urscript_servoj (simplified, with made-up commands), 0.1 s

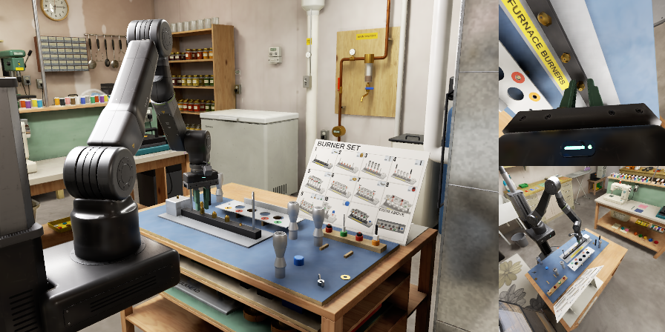R joints -32 52 90 0 37 140, 511 202 74, 0 0 -100, -95 32 0, 20. Torso joints 479. Base. Camera -365 -853 524, 71 67 -22, 68 -73 -2
servoj([-0.5543, 0.9073, 1.5794, -0.0051, 0.6535, 2.4519])
rq_move(210)
set_torso([0.479])
set_base([0.000, 0.000, 0.0000])

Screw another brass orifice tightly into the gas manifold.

servoj([-0.5422, 0.9133, 1.5652, -0.0040, 0.6639, 2.4379])
set_base([0.000, 0.000, 0.0001])
